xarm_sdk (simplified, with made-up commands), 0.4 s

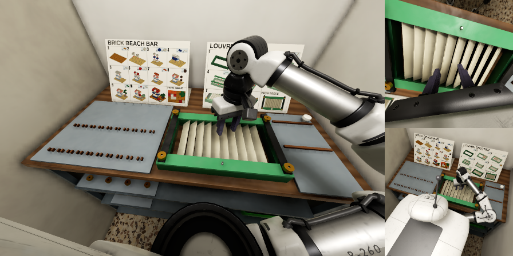R 566 -26 925, 0 0 -100, -55 84 0, 42. Base. Camera 248 18 1240, 68 16 -72, 22 -97 0
arm.set_servo_cartesian([566.1, -25.8, 924.6, 179.9, 0.0, -146.9])
arm.set_gripper_position(322)
base.move(0.0, 0.0, 0.0)

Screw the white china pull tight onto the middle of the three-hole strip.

arm.set_servo_cartesian([633.5, -131.5, 923.3, 180.4, -0.1, -139.3])
base.move(0.0, -0.1, 0.0)
